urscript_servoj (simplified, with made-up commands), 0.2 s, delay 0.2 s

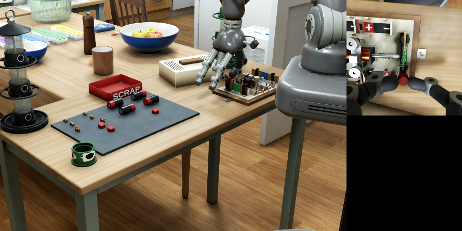R joints 65 28 30 128 -32 36 -94, 391 -245 819, 1 4 -100, 39 92 4, 15, tips 0 -22 157, 30 117 163, 0 16 159, -30 117 163. Torso joints 702. Base. Camera -20 1280 1403, 34 -84 -42, -93 -37 1
servoj([1.1349, 0.4813, 0.5280, 2.2272, -0.5512, 0.6235, -1.6392])
rq_move(230)
set_thumb([0.000, -0.022, 0.157])
set_index([0.030, 0.117, 0.163])
set_middle([0.000, 0.016, 0.159])
set_ring([-0.030, 0.117, 0.163])
set_torso([0.702])
set_base([0.000, 0.000, 0.0000])

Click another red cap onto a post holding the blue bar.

servoj([1.1339, 0.4825, 0.5271, 2.2269, -0.5520, 0.6228, -1.6382])
rq_move(204)
set_thumb([0.000, -0.029, 0.157])
set_index([0.030, 0.120, 0.160])
set_middle([0.000, 0.026, 0.159])
set_ring([-0.030, 0.120, 0.160])
set_base([0.000, 0.000, -0.0002])
